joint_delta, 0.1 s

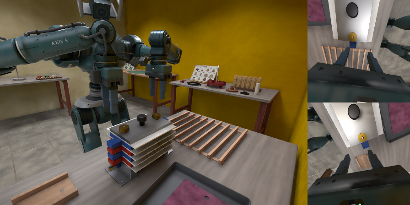R joints 77 54 -67 106 86 -104 -26, 444 -259 246, -1 0 -100, 97 -24 0, 54. L joints 84 4 -76 78 81 -101 -31, 465 -45 244, 0 -1 -100, -97 24 0, 54. Torso joints 467. Base. Camera 828 -519 406, -59 74 -31, 78 63 2

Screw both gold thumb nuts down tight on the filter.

R507526511521519487498500 L520530491544534498521500 T503
